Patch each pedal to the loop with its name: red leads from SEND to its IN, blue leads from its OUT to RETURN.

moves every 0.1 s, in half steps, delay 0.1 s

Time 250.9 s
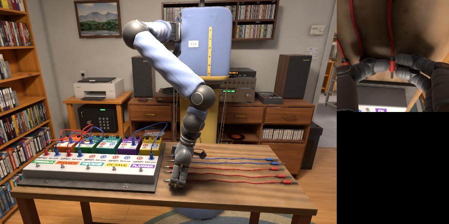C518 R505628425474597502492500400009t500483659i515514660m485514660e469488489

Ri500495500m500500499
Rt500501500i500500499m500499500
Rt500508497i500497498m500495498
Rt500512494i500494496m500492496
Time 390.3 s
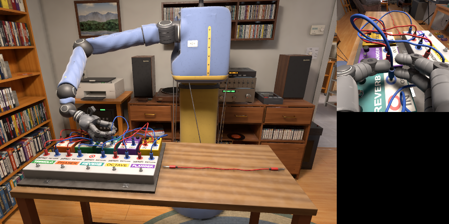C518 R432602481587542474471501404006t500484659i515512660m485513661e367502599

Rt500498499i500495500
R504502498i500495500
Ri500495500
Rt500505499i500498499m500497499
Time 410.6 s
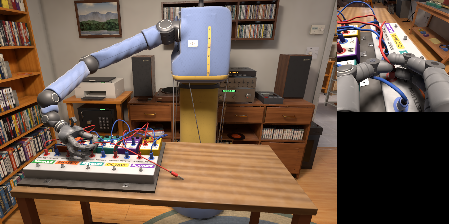C518 R416606453582542461458498409000t500490656i515500657m485515659e378527585

R506510501t500492502i500517502m500503500
R505504503t500487504i500521503m500507501e492490514
R493496508t500486504i500521503m500507501
R479482511500500500500t500493501i500514501m500505501
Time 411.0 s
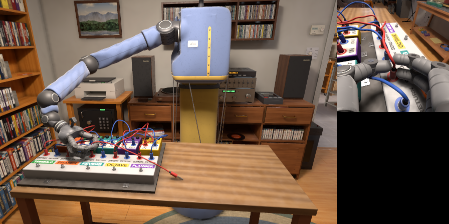C518 R416607453582543462458499409010t500483657i515513659m485518659e377527586

R472466511494496506500i500504500m500502500
R473450510488492512500t500501499i500499500
R484428504480486521500m500499500
R492410502472480530500
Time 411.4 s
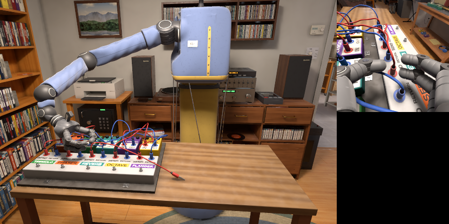C518 R411599456581544462461493408024t500476658i515523660m485523660e374521589

R497390501468472537500
R496378500465468542500
R498378499465466542500
R508392495467464539500
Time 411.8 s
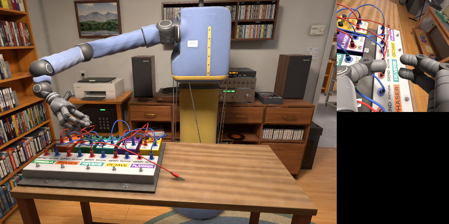C518 R409576457574557465483464408022t500477658i515522660m485522660e370506592

R531418488468462537500
R559448480470460538500e498460487
R594482473473458537500
R618500466472456539500
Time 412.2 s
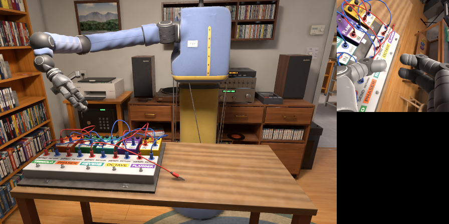C518 R415558455565569468521444420022t500477658i515522660m485522660e369496589

R633508461473452540500
R633510461473450540500
R636510461476446539500e532490424
R637510463477446538500e537482415
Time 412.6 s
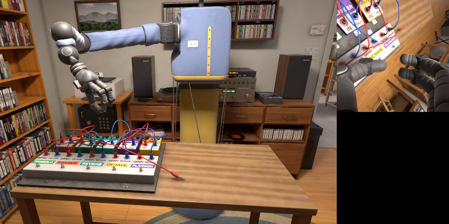C518 R441559448553581474562442447022t500477658i515522660m485522660e374495572

R637510463480444537500e547480407
R635512462483444536500e556480403
R635510462485442536500e569474394
R636510461488440535500
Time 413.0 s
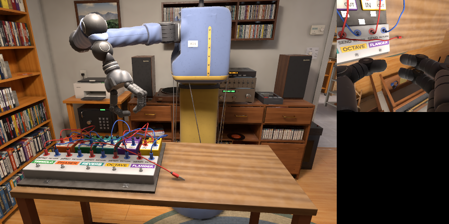C518 R469561440539590480590458487022t500477658i515522660m485522660e387491547

R632514463489440533500
R625522463492438533500e596466404
R601544472496438530500e587446417
R579566478499438529500e580420434
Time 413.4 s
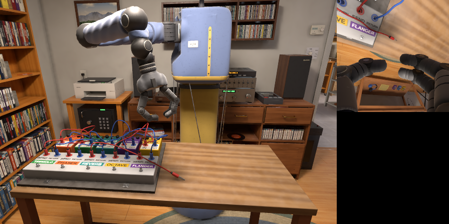C518 R496564433523597487593482532022t500477658i515522660m485522660e410485521

R545590487501442526500e572424450
R522594490502446524500e562430463
R506604494504450521500e554474469
R505606496505452519500e543510475
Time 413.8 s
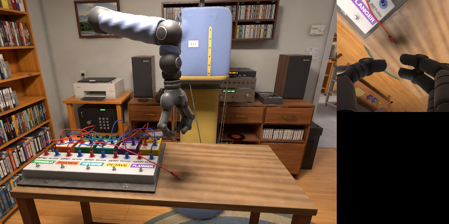C518 R508581429507600495571499570022t500477658i515522660m485522660e431470505

R505606496506452518500e549528473
R507604497509452517500e545530476
R507594497510456515500
R507582497508464514500
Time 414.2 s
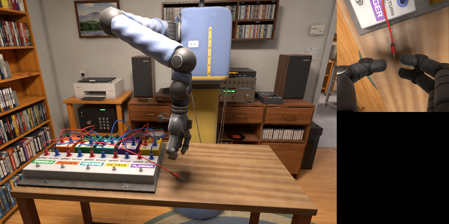C518 R508603429495600500541502591022t500477658i515522660m485522660e446475497

R505560496505474510500
R502540497503482507500
R501520498501492503500
hold
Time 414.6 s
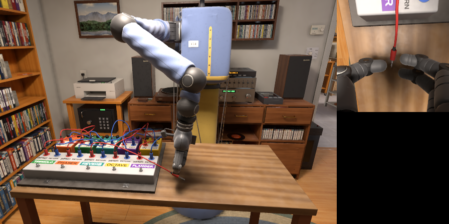C518 R508616429487599504521499598022t500477658i515522660m485522660e457481492

hold
R502504497
hold
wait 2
R500504496
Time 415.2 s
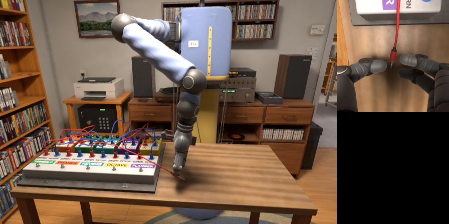C518 R508617429487599503520499598022t500477658i515522660m485522660e457481492

hold
hold
hold
R498514499500504500500
R495524501500510500500
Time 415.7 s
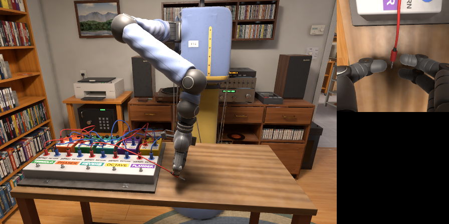C518 R508617429487599503520500598022t500477658i515522660m485522660e457481492

R492530502500512500500
R492532502500512500500
R492530502
R493524500
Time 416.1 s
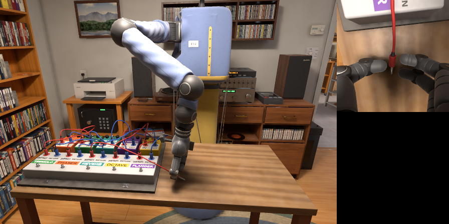C518 R506623430487599504529499596022t500477658i515522660m485522660e456485493

R497514498
R499508497
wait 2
Rt500504500i500495500m500495500
hold
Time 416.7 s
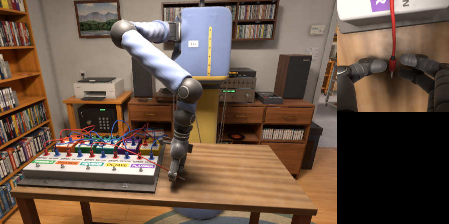C518 R505625430487599504529500596022t500477658i515522660m485522660e456487493

Ri500495500m500495500
Rt500503500i500495500m500495500
Rt500503500i500495500m500495500
Rt500503500i500495500m500495500
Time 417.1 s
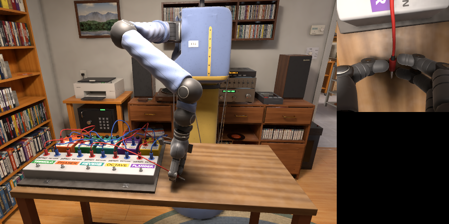C518 R505625430487599504529500596012t500481658i515516660m485516660e456487493

Rt500504500i500495500m500495500
Rt500499500i500499500m500499500
Rt500504497i500497498m500496497
Rt500510493i500493495m500492494
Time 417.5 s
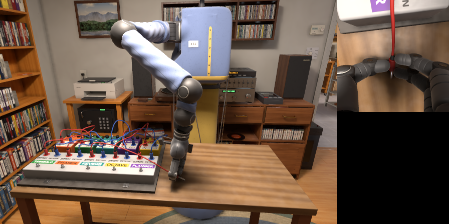C518 R505625430487599504529500596007t500483659i515512661m485512661e456487493

Rt500514491i500489494m500489493
Ri500490494m500488493
R504496498t500515491i500489494m500487493
R510480495
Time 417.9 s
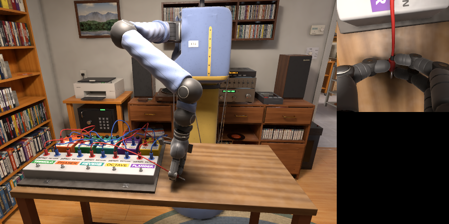C518 R505625430487599504529500596006t500483658i515512659m485512660e456487493

R510464495498506499500
R507454497495518497500e456464515
R497444501492530493500e433460525
R491432504493542489500
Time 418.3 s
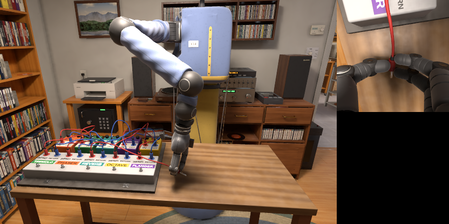C518 R507617430488599503534501594006t500484658i515512660m485513660e453483494

R482422506493552484500
R480412506493560481500
R480410509494564480500t500512493i500487493m500494498
R480408509496566479500t500510495i500489495e392474566
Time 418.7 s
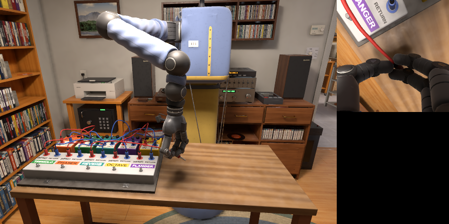C518 R504603431497600499562502579000t500490655i515510658m485503655e437477501

R480408506499566478500e399476567
R480408506500564477500i500488495m500495499e404480570
R475414511503564476500t500510494i500487494e402486577
R468422514506564475500t500511494m500494498
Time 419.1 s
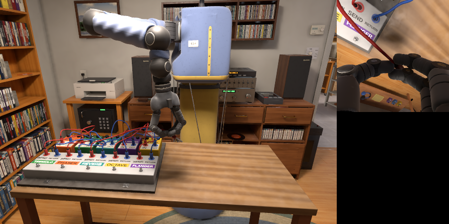C518 R500579434513599493593491535000t500491656i515509659m485502656e419472513

R456438523507564474500
R441462532508562475500t500512493i500487493
R427480540512562472500i500486493m500494497
R421492546513560471500e391528630
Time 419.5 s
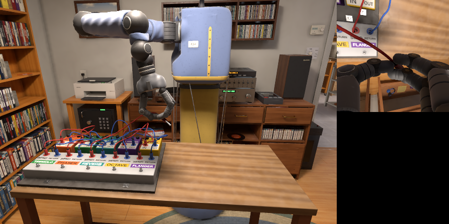C518 R490565439526596487596473489000t500491657i515509660m485501656e401473529

R414498549516560470500
R413498551518560471500t500512492
R414498549519558469500m500494497
R417498548521556469500
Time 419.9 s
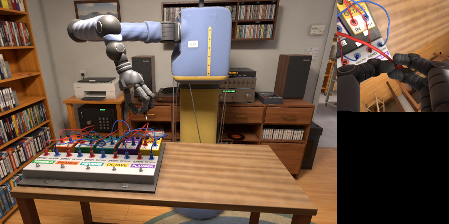C518 R475563449537591482576459450000t500491657i515509660m485501657e383480553

R414498549524554468500t500511493i500487493m500495497e436516644
R417498548525552466500t500512492i500486493m500494497e445508642
R415498547526552464500t500511493i500487493m500495497
R414500549528552465500t500509494i500488494m500497498
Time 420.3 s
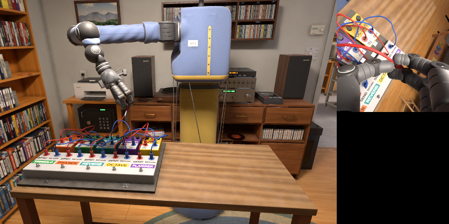C518 R454561462551583477533456416000t500491657i515509660m485501657e371483578

R413496548531550465500t500509495i500489495m500497499
R417498548533548464500i500488494m500496498
R418500546533546464500t500508495i500490495m500497499
R421506546536544463500t500507496i500491495m500498499
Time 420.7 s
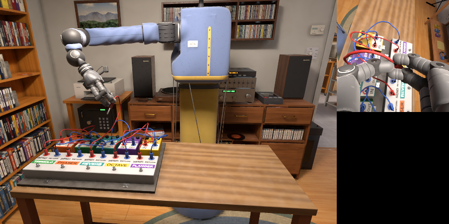C518 R438560472561574473494470405000t500491658i515509661m485501657e365486601

R432526536527534460500i500491496
R449556523510520457500
R464580513496510456500t500509495i500489495m500497499
R478590505487504459500t500510494i500488494m500495498e500522528
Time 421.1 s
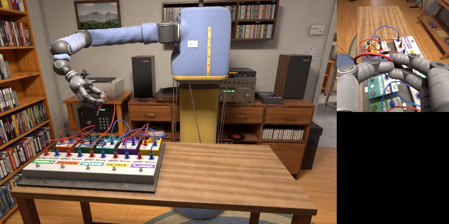C518 R422564482575558467461499408000t500490658i515509661m485501658e364487616

R486592501482502464500t500512493i500487493m500494497e500530507
R491594499484502469500t500513491i500486492m500493496
R497594501488502477500t500514490i500485491m500493495
R500586500492500486500t500514491
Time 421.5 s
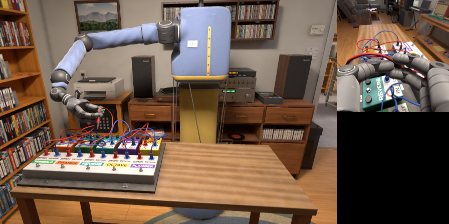C518 R418582483586533462459501409000t500491658i515509661m485500658e364495615

R504576498t500512492i500486492m500494496
R504562498498502499500t500511493i500487493m500496497
R505548499t500507495i500490495m500498499
R502526497t500506496i500491496m500499500
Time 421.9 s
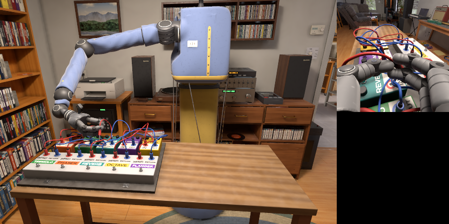C518 R417597483588526461459500409000t500491658i515509661m485500657e366504611

hold
Rt500508495i500490495m500497499
Rt500510494i500489494m500496498
R504502498501500498500t500512493i500487493m500495497
R503494499505498499500t500511493i500488493
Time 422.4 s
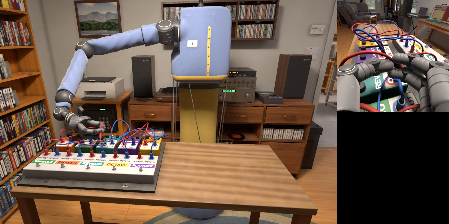C518 R417600483588526460459500409000t500490658i515508661m485501658e366505610

R504486498512496500500t500509494i500489494m500497498
R504480498518494501500t500506496i500491495m500499499
R504478498524490503500
R504478498532488505500t500507496m500498499
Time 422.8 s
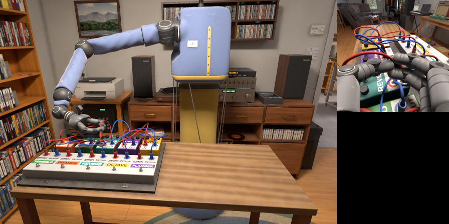C518 R418597483589529465461507408000t500490658i515509661m485501658e366503608

R505480496535488507500t500509494i500489494m500496498
R504484498539488509500t500510494i500488494m500495498
R503488499540488510500t500512493i500487493m500494497
R505492499540488510500t500513491i500486492m500494496
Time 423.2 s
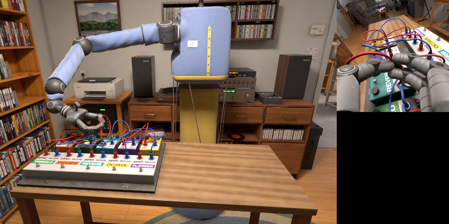C518 R418593484590539480467528410000t500490658i515509661m485501658e367498599

R505498499538488511500t500514490i500485491m500493495
R505506499530490511500
R504514498520494510500
R503522499511496504500t500512492i500486492m500494497
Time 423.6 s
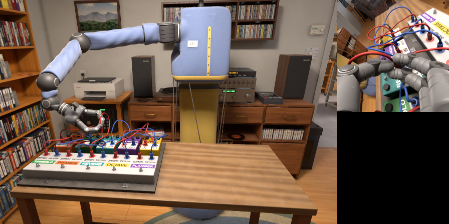C518 R418593485588548497471549418000t500491658i515509661m485500657e370493583

R503528499t500511493i500487493m500495497
R502526497t500508495i500490495m500498499
R501522498t500506497i500491496m500499500
R503514499t500506496
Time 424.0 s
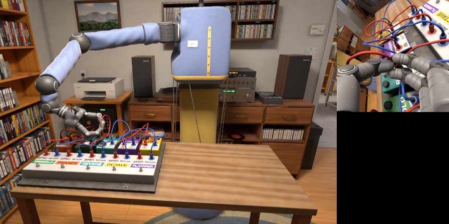C518 R419597485587549501471552420000t500491658i515509661m485500658e372494578

hold
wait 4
R504502498
hold
hold
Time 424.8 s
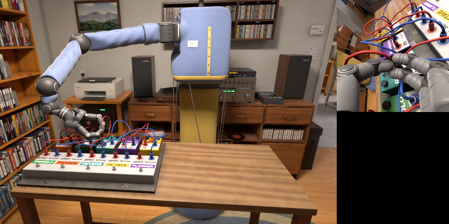C518 R419598485587550501471552420000t500490659i515508662m485501658e372495578

hold
R502508497
R503510495
R503512495
R503512495
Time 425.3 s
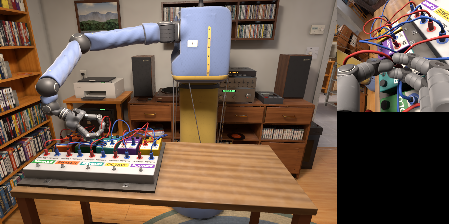C518 R419599485587550501471552420000t500490659i515508662m485501658e372495577

R502514497
R504514498
R503516499t500508496i500491495m500498499
R500520500t500509494i500489494m500497498
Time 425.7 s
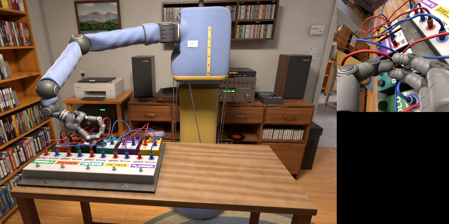C518 R419602484587550501471552420000t500490659i515508662m485501658e373496576

R500522500t500511493i500488493m500496497
R500520500t500512492i500487492m500495496
R503516499t500513491i500486492m500494496
Rt500514490i500485491m500493496
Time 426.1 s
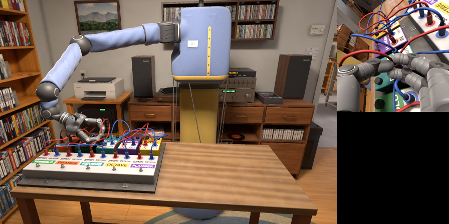C518 R418605485587550501471552420000t500490658i515508661m485500657e374497575

hold
R503504499500500500500
hold
Rt500514491m500494496
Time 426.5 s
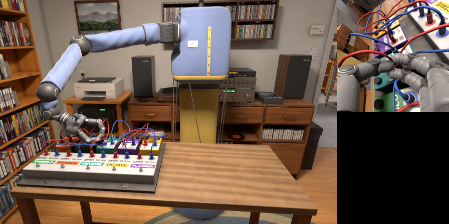C518 R418605485587550501471552420000t500491658i515508661m485499657e374498575

Rt500508494i500491494m500500498
Rt500497498i500502497m500511501
Rt500489500i500510499m500519503
Rt500488501i500512500m500519504
Ri500511500m500518504
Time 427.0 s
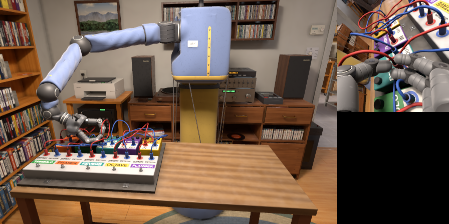C518 R418605485587550501471552420005t500484658i515514660m485510658e373498575

Ri500504500m500514502
Rt500499500m500511502
Rm500509502
R502502497498500499500i500499500
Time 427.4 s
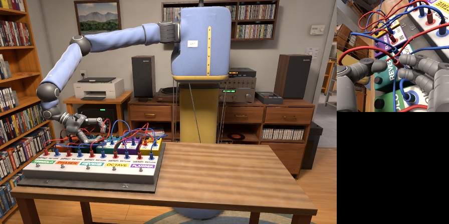C518 R418605485587550501471552420020t500478658i515520660m485522659e373498576

R500502496496500500500m500504502
R500502496491500499500m500502502
R502502497488498497500m500501502
R505502496479498497500m500500502
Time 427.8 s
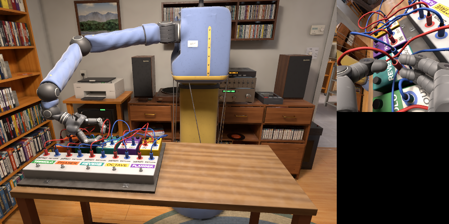C518 R418605485587550498471548417021t500478658i515520660m485524660e373498577

R507502492470500496500m500500501
R509500494464500497500m500499501
R508498495463500499500m500499501
R508498495463500499500
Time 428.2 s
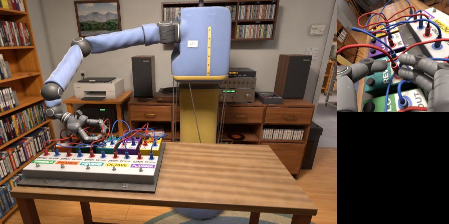C518 R419604484588547490473532409020t500478658i515520660m485522661e370500586

R509498494463502499500m500499500
R508496495467502501500
R505496496474502501500
R502498497484502500500m500499499
